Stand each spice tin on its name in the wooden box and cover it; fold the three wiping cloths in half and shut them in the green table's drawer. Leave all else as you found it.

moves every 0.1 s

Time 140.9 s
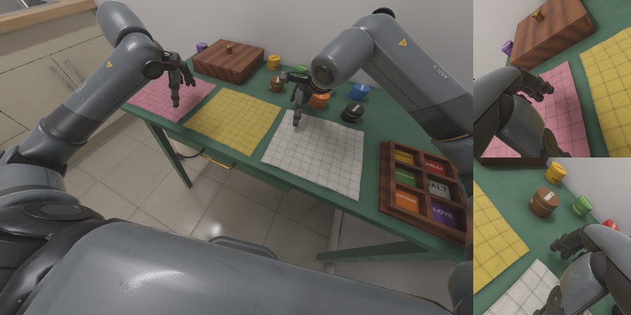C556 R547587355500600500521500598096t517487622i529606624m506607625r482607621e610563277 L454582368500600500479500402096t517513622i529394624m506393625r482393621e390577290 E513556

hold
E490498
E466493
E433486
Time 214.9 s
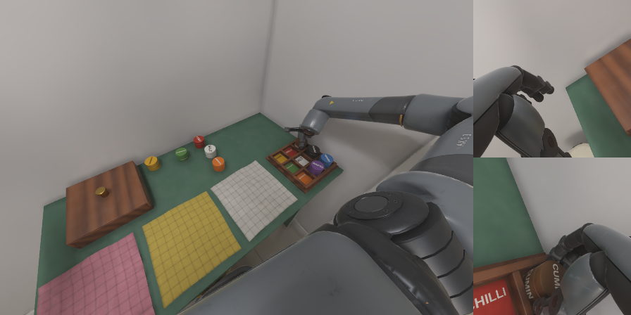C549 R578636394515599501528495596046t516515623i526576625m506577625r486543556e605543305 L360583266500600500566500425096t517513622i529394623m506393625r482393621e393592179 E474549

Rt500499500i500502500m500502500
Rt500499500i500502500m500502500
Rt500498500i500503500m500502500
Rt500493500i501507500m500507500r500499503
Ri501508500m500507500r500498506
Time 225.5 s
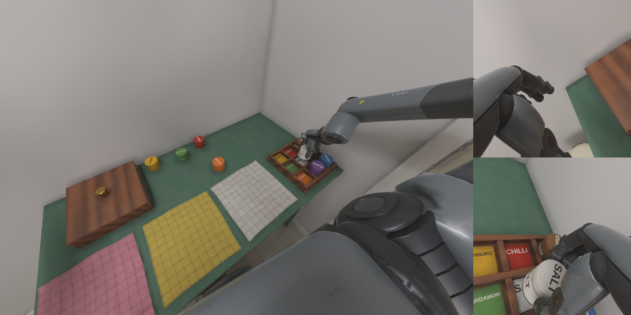C549 R574626369500600499515501599045t517516623i526577625m506577625r486543557e605520287 L360583266500600500566500425096t517513622i529394623m506393625r482393621e393592179 E474549

R503516501
R501509501
R500503500
hold
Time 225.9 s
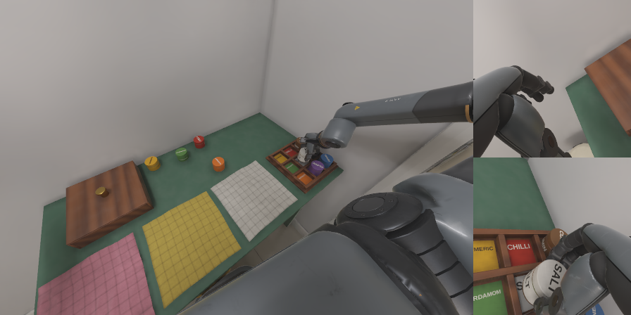C549 R575630370500600500515500599045t517516623i526577625m506577625r486543557e606523289 L360583266500600500566500425096t517513622i529394623m506393625r482393621e393592179 E474549

hold
R499501500
R499503499
R499504499
R500504499
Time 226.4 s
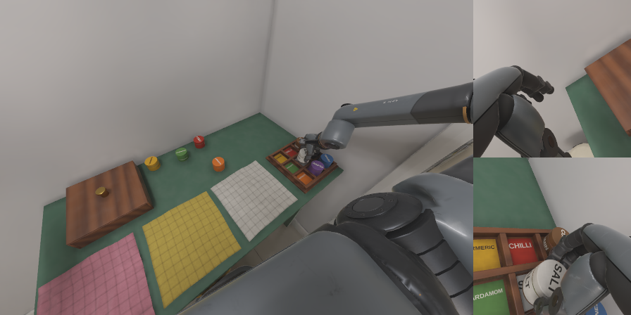C549 R575631369500600500515500599045t517516623i526577625m506577625r486543557e606524290 L360583266500600500566500425096t517513622i529394623m506393625r482393621e393592179 E474549

R500505500
R500505500
R500505500
R500505500
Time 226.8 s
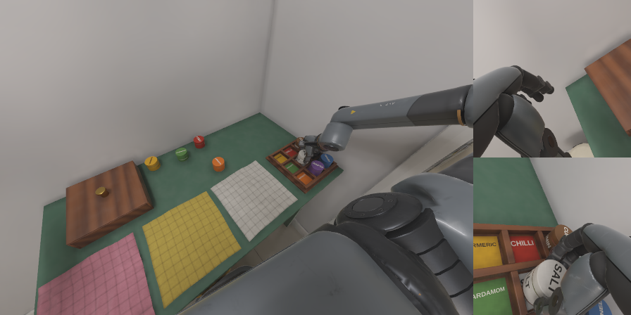C549 R575633369500600500515500599045t517516623i526577625m506577625r486543557e606525291 L360583266500600500566500425096t517513622i529394623m506393625r482393621e393592179 E474549

R500505500
R500505500
R500505500
R500505500
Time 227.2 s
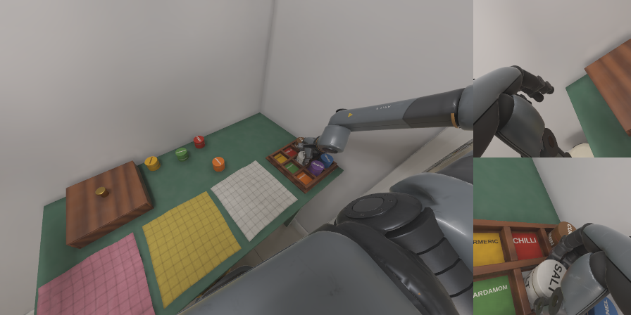C549 R575636370500600500515500599045t517516623i526577625m506577625r486543557e607527292 L360583266500600500566500425096t517513622i529394623m506393625r482393621e393592179 E474549

R500500500
R500499500
hold
hold
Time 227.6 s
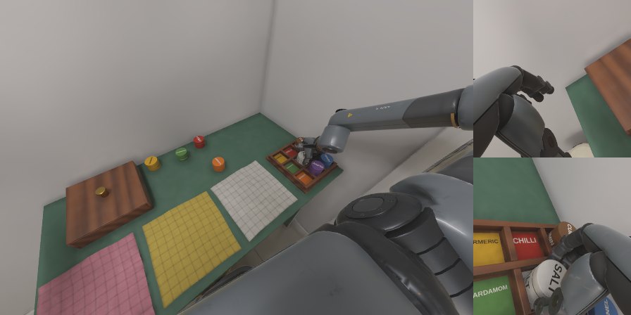C549 R575636370500600500515500599045t517516623i526577625m506577625r486543557e607527292 L360583266500600500566500425096t517513622i529394623m506393625r482393621e393592179 E474549

hold
hold
R500500500t502517498i500492499m500491498
Rt501507499i500497499m500496499
Rt500499500i500501500m500501500
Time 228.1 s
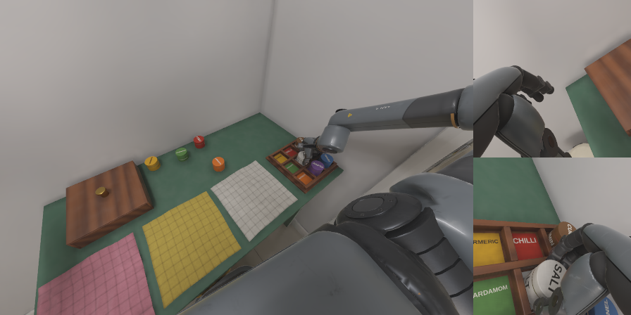C549 R575636370500600500515500599046t517515623i526578625m506577625r486543557e607527292 L360583266500600500566500425096t517513622i529394623m506393625r482393621e393592179 E474549

Rt500499500
Rt500499500i500502500m500502500
Rt500499500i500502500m500502500
Rt500496500i500505500m500505500
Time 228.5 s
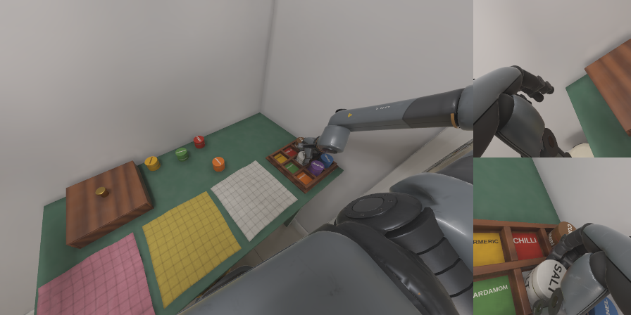C549 R575636370500600500515500599050t517513623i527580625m506579625r486543557e607527292 L360583266500600500566500425096t517513622i529394623m506393625r482393621e393592179 E474549

Rt500492500i501507500m500508500r500499505
Rt500494500
Rm500504500r500499505
Rr500499505
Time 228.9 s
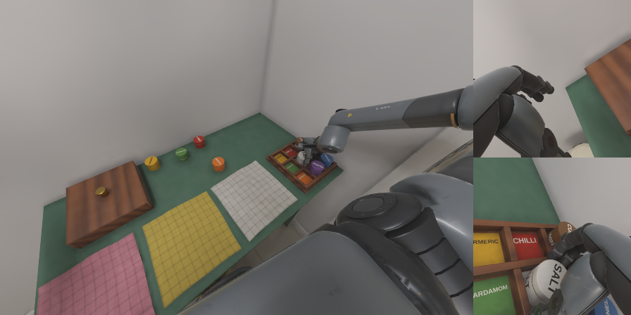C549 R575636370500600500515500599063t516507623i527586625m506587625r487541562e607527292 L360583266500600500566500425096t517513622i529394623m506393625r482393621e393592179 E474549

Rr500499505
hold
hold
R500495500r500500501
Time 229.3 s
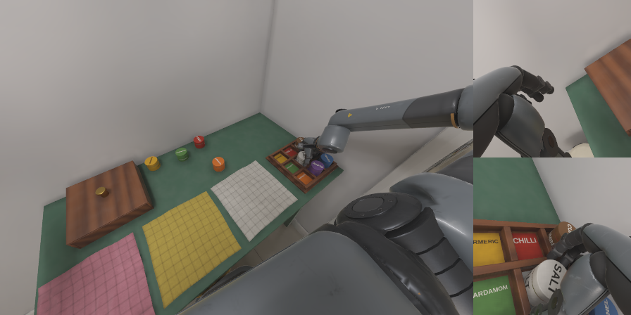C549 R575636369500600500515500599064t516506623i527586625m506587625r487541566e607527292 L360583266500600500566500425096t517513622i529394623m506393625r482393621e393592179 E474549

R500489500
R500481500
R499476500
R493477501
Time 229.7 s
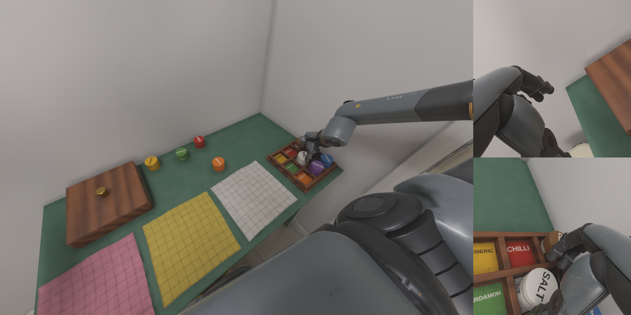C549 R574627370500600500515500599064t516506623i527586625m506587625r487540567e606522288 L360583266500600500566500425096t517513622i529394623m506393625r482393621e393592179 E474549

R487480502500501501500
R479488505500502501500
R472495507500503501500
R467499508500503501500
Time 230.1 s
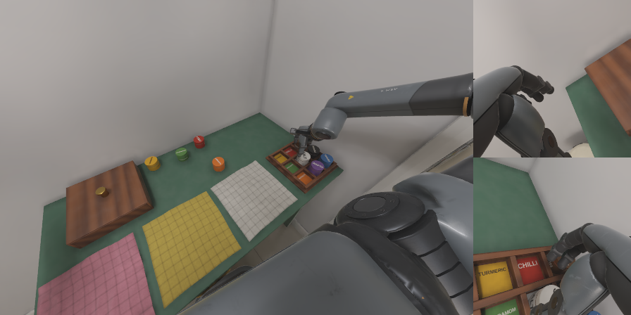C549 R564622372499600500519500598064t516506623i527586625m506587625r487540567e606523289 L360583266500600500566500425096t517513622i529394623m506393625r482393621e393592179 E474549

R466500508501503501500
R466500508501503501500
R466500507500503500500
R467500507500503500500
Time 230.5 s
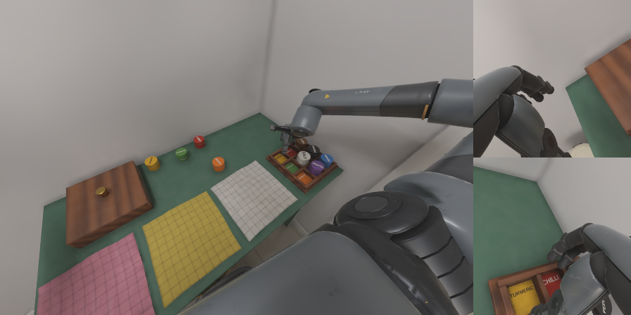C549 R549622375498600501523500597064t516506623i527586625m506587625r487540567e606533298 L360583266500600500566500425096t517513622i529394623m506393625r482393621e393592179 E474549

R466500508501503501500
R466500508501503501500
R466500507500503501500
R466500507500503501500
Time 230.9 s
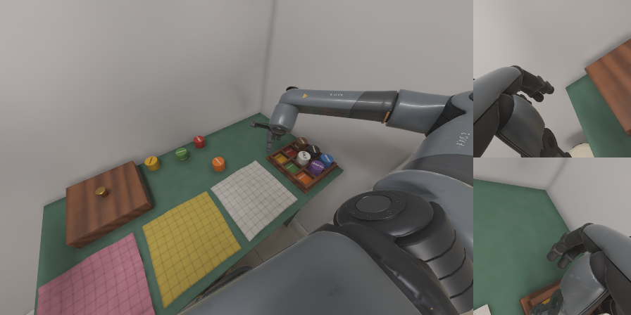C549 R534622378496600501528500596064t516506623i527586625m506587625r487540567e602545308 L360583266500600500566500425096t517513622i529394623m506393625r482393621e393592179 E474549

R467500507501503501500
R467500508501503501500
R466500508501503501500
R466500507501503501500
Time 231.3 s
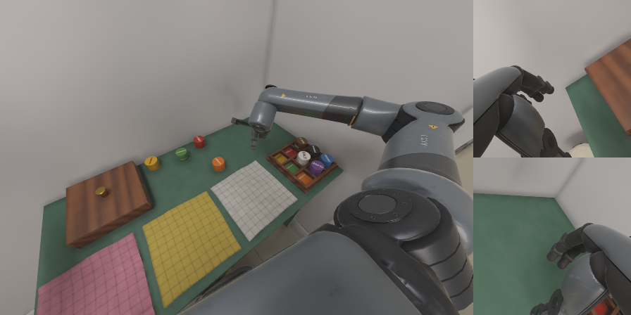C549 R519622382495600503533499594064t516506623i527586625m506587625r487540567e594556318 L360583266500600500566500425096t517513622i529394623m506393625r482393621e393592179 E474549

R466500507500503501500
R467500507500503501500
R467500507501503501500
R467500508501503501500
